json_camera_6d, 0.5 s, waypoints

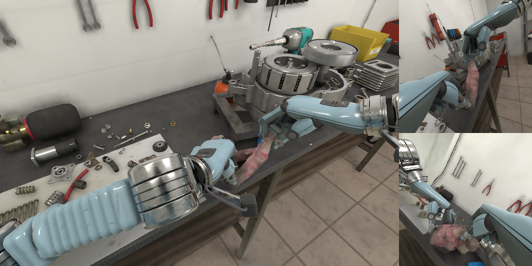R 155 20 436, -25 74 63, -74 -56 38, 0, tips 17 83 125, 18 95 128, 6 70 80, -10 65 58, -22 62 51. L 73 97 452, 32 75 58, -26 65 -71, 0, tips 17 -81 126, 18 -96 128, 6 -64 78, -7 -155 123, -21 -61 53. Head -19 41. Camera 1357, 0 -75 -66
{"right": {"position": [0.155, 0.020, 0.436], "rotation": [-0.632, 0.368, -0.682, -0.735, -0.564, 0.376], "gripper": 0.000, "thumb": [0.017, 0.083, 0.125], "index": [0.018, 0.095, 0.128], "middle": [0.006, 0.070, 0.080], "ring": [-0.010, 0.065, 0.058], "little": [-0.022, 0.062, 0.051]}, "left": {"position": [0.073, 0.097, 0.452], "rotation": [0.911, -0.071, -0.407, -0.265, 0.655, -0.708], "gripper": 0.000, "thumb": [0.017, -0.081, 0.126], "index": [0.018, -0.096, 0.128], "middle": [0.006, -0.064, 0.078], "ring": [-0.007, -0.155, 0.123], "little": [-0.021, -0.061, 0.053]}, "head": [-0.325, 0.721]}

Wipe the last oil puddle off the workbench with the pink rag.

{"right": {"position": [0.128, -0.081, 0.453], "rotation": [-0.798, 0.367, -0.478, -0.572, -0.710, 0.410], "gripper": 0.000, "thumb": [0.018, 0.102, 0.117], "index": [0.023, 0.070, 0.118], "middle": [0.008, 0.069, 0.077], "ring": [-0.010, 0.065, 0.058], "little": [-0.021, 0.062, 0.051]}, "left": {"position": [0.036, -0.013, 0.448], "rotation": [0.856, -0.052, -0.514, -0.281, 0.788, -0.547], "gripper": 0.000, "thumb": [0.019, -0.102, 0.116], "index": [0.022, -0.073, 0.119], "middle": [0.006, -0.062, 0.071], "ring": [-0.007, -0.154, 0.123], "little": [-0.021, -0.061, 0.053]}, "head": [-0.325, 0.721]}
